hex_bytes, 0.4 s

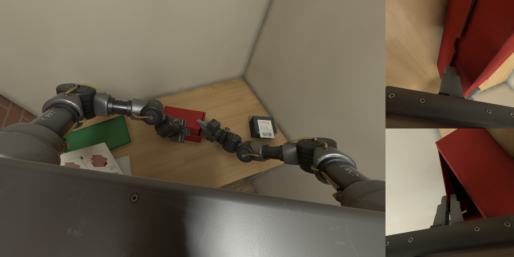R 33 664 416, -71 22 67, -4 94 -35, 5. L -28 680 356, 36 88 31, 15 -38 92, 0. Base. Head 8 60. Camera 1564, 0 87 50, 100 0 0

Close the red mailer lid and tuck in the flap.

800800800800800800FFF7D87CE69D86F81A7E0FFF800800800800800
